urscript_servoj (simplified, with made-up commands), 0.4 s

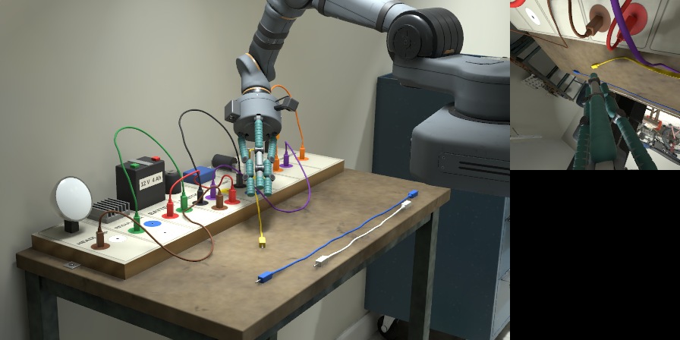R joints 23 -4 67 83 7 86 -95, 498 -2 90, -37 65 -67, 33 -58 -75, 23. Torso joints 877. Base. Camera -179 1340 585, 44 -85 -29, -89 -46 1
servoj([0.3931, -0.0740, 1.1772, 1.4477, 0.1150, 1.4981, -1.6510])
rq_move(210)
set_torso([0.877])
set_base([0.000, 0.000, 0.0000])

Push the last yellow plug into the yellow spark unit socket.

servoj([0.3540, -0.0685, 1.2829, 1.5393, 0.2745, 1.3608, -1.7060])
set_base([0.000, 0.000, 0.0001])
